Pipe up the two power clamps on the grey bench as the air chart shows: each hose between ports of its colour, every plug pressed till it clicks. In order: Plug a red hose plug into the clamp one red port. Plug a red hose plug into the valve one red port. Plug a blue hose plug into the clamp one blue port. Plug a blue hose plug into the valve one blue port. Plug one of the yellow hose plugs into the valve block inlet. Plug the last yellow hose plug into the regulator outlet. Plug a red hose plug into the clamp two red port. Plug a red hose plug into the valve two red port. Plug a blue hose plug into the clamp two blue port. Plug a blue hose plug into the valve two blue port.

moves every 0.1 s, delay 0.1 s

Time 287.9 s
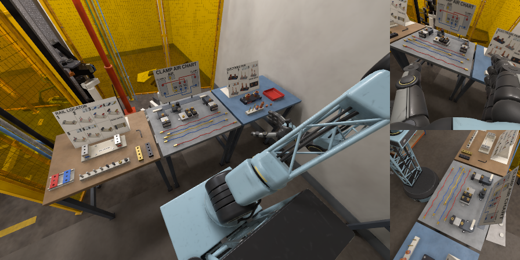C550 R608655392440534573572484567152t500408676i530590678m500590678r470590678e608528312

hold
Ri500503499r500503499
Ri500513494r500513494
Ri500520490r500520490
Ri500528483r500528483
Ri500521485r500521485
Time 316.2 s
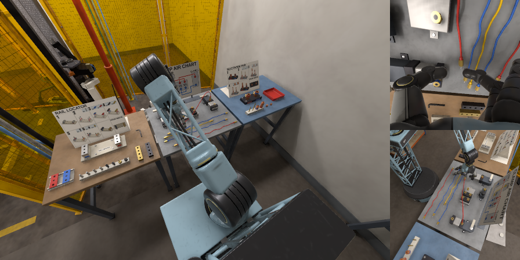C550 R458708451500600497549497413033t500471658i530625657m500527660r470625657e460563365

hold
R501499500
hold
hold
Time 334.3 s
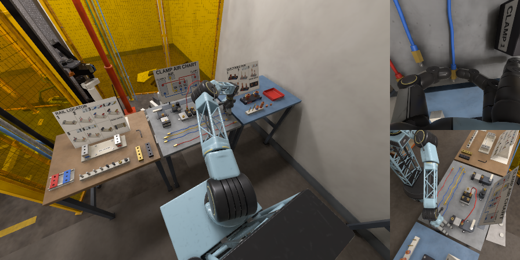C550 R576724492499600503474497596009t500480657i530618663m500512659r470619662e514607404

Rt500505499i500502499m500494498r500497502
R500498500t500505498m500493497r500498501
Rt500506498i500501499m500491496
Rt500506497i500499501m500490495r500505496
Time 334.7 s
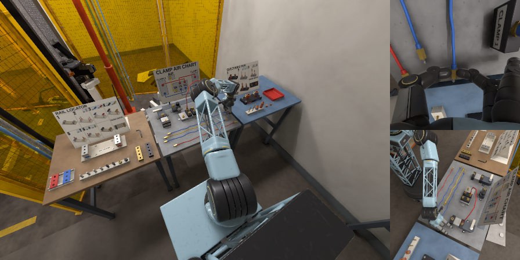C550 R576721492499600503474497596008t500481658i530618662m500512660r470613667e514606404

Rt500507497i500496503m500489495
R501500500t500508496i500497502m500488494
hold
Ri500498501m500487493r500503498
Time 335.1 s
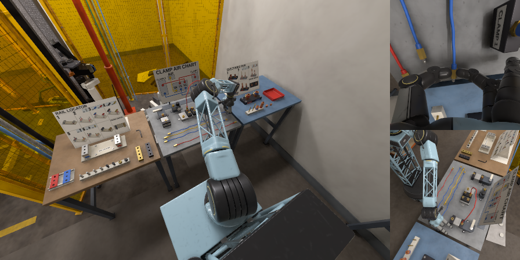C550 R576721492499600503474497596007t500481658i530615665m500512661r470614666e514606404

Rt500509495i500496503m500486492
Ri500495503r500502498
Rt500510495i500496503m500485491
R501499500501501501500i500497502m500484490r500499501
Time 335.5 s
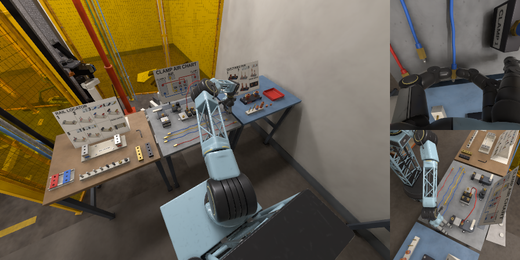C550 R577721492499600503474497596007t500481658i530612667m500512661r470616665e514606404

R501496500503504506500t500511494i500497501m500483490r500495503
R500492500505508512500
R499490500507510514500i500498501m500482489r500497502
R498490501508510515500t500512493i500499501m500481488r500495503e523476497
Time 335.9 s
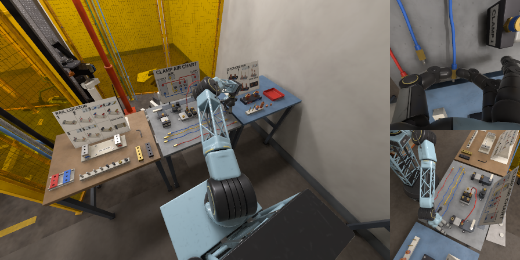C550 R576719493488599509482489598007t500482658i530607669m500512661r470611668e519600404

R495490502507510515500e524478497
R495489502507510515500t500513493i500498502m500480487
R492489503507509515500t500513492i500497502m500479486r500496502
R490488504507509515500
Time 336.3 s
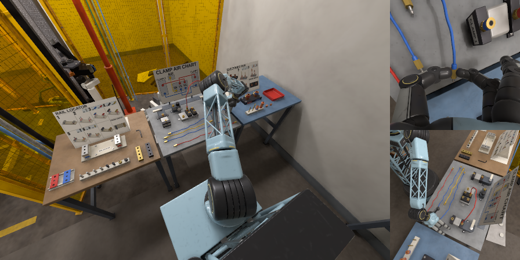C550 R574715494470593522500477597007t500482658i530606671m500512661r470607670e528592403

R489488505507510516500t500514492m500478485r500497502
R488488506507510516500t500514491i500498501m500477484r500497502
R487489506507509516500
R486488507507509516500t500515491i500497501m500476484r500497501
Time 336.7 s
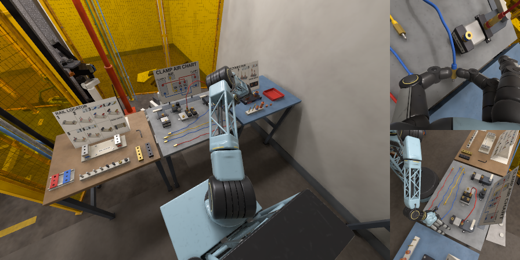C550 R568710497455581537520469593007t500482658i530603672m500512661r470603672e535586401

R487490507507510515500i500497501m500475483
R487490508507510515500t500516490m500475482r500498501
R488491508507509516500i500498501m500474482r500498501
R489492508506509516500
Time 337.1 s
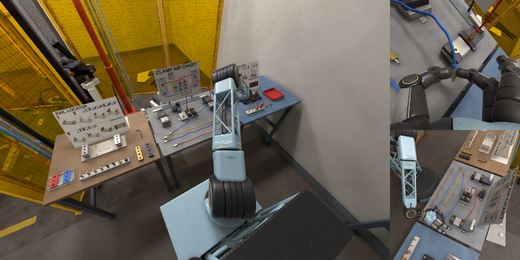C550 R562705501445566551540467585007t500482658i530600673m500512661r470600673e542583400

R491493508506509516500t500517489i500498501m500473480r500498501
R491493507506510516500
R493494507507510515500t500518488i500497501m500472479r500497501
R494495507507510515500
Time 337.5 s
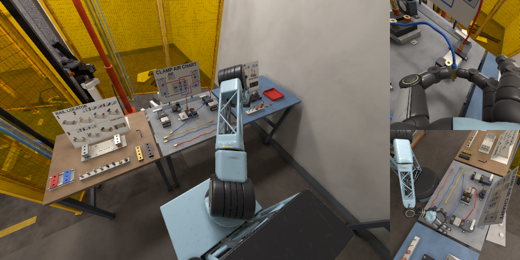C550 R558701504440548565559471575007t500482658i530598674m500512661r470598674e548584399

R495497506506509516500
R496497506506509516500i500499501r500499501
R497498506506510515500
R497497506506510515500
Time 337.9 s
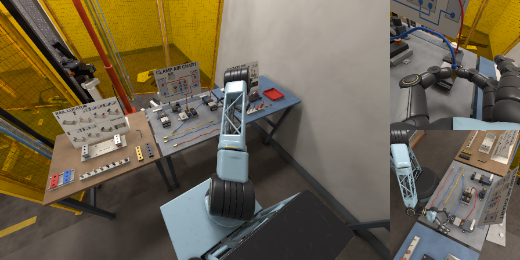C550 R556699508442528576574480564007t500482658i530596675m500512661r470596675e554587399

R499498506506510515500
R500499506506510516500
R500499505506510516500
R499499503506509514500
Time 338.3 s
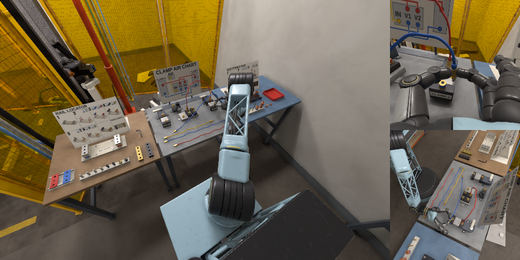C550 R556698511450509586586494551007t500482658i530595676m500512661r470595676e559593400

R489503495504506509500
R480506488
R483504490501500501500
R494501496
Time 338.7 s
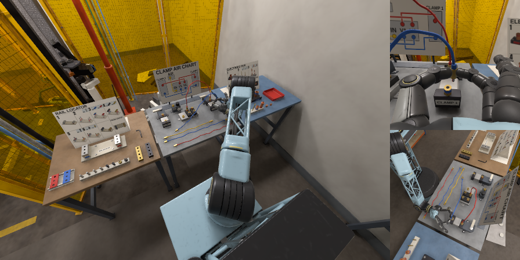C550 R550699508456500590590501544007t500482658i530595676m500512661r470595676e559595400

hold
hold
hold
hold
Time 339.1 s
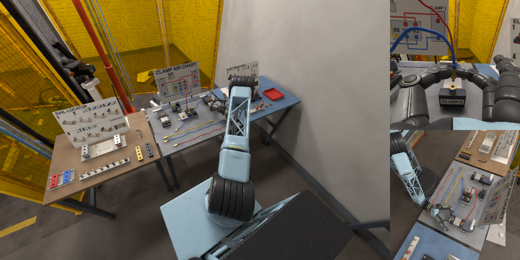C550 R550699508456500590590501544007t500482658i530595676m500512661r470595676e559595400

R498506501
R496512501500500499500
R497513501
R499509500e495509503
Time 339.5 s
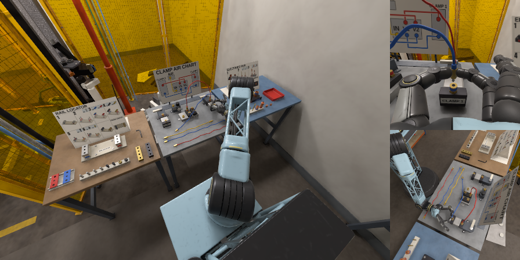C550 R549703508456500590590500544007t500482658i530595676m500512661r470595676e559598401

R501506499e497507502
R500506500
R501507500
R499507499
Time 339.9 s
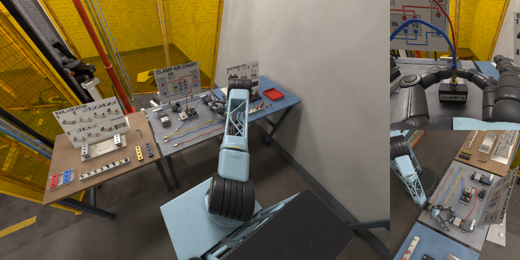C550 R550705508456500590590500544006t500482658i530595676m500512661r470595676e558600402

R499508499
R500508499
R500510499
R500511499
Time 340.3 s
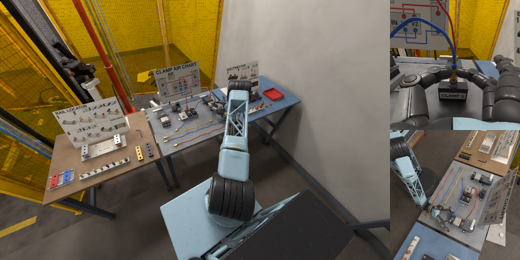C550 R549707509456499590590500544006t500482658i530595676m500512661r470595676e558602402

R500511499
hold
hold
R499503500
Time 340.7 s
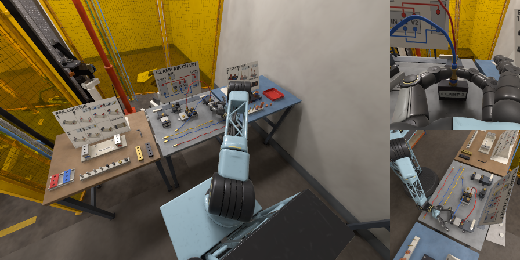C550 R549708509456499590590500544006t500482658i530595676m500512661r470595676e558603403

R500499500
Rt500518489i500499500m500471478r500499500
hold
hold
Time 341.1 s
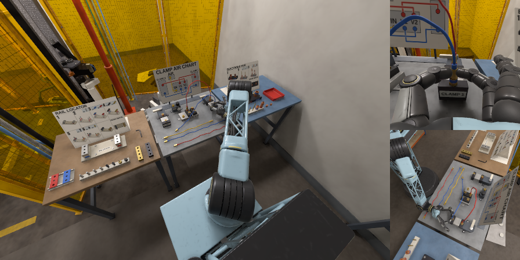C550 R549708508456500590590500544006t500482658i530594676m500512661r470594676e558602402

Rt500509495m500484490
R500500500t500500499i500501500m500499500r500501500
Rt500499500m500501500
Rt500499500
Rt500499500m500501500
Rt500499500m500502500
Rt500495500i500502499m500506500r500502499
R500500499t500490501i500515492m500512500r500515492
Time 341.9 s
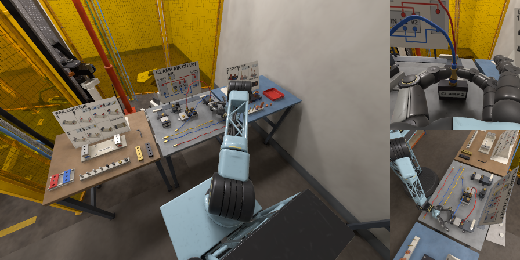C550 R550708508456500590590500544012t500479658i530595676m500515661r470595676e558602402

R504498490t500488500i500517491m500512499r500519489
R509496481499500500500t500492500i500516490r500519488
R508495477494503501500t500498500i500515489r500515489
R503495478489506503500t500501500i500512490r500511492
